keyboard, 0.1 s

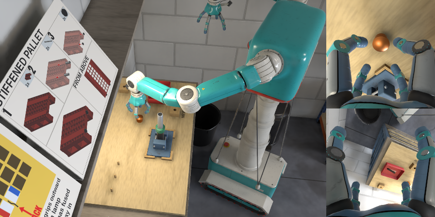R 246 1027 1507, 0 100 0, -49 0 -87, 126, tips 0 -73 123, 72 0 123, 0 72 123, -72 0 123. L -128 1299 1147, 0 100 0, 16 0 99, 58, tips 0 36 123, 36 0 123, 0 -36 123, -36 0 123. Base. Camera 1388, 0 74 67, 100 0 0

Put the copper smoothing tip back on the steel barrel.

L> x1
